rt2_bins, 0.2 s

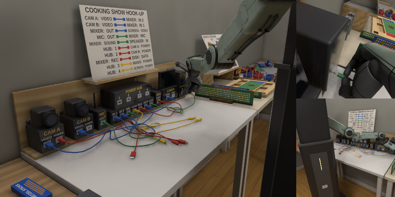R -115 -793 37, 23 -27 -94, -86 -50 -7, 0, tips 22 43 128, 25 65 131, 8 54 75, -14 52 67. Base. Camera 624 500 426, -33 -90 -27, -94 35 -1

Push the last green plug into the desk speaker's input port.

0 129 126 128 126 127 126 254 129 133 125 129 124 125 128 128 128 128 128 128 128 128 128
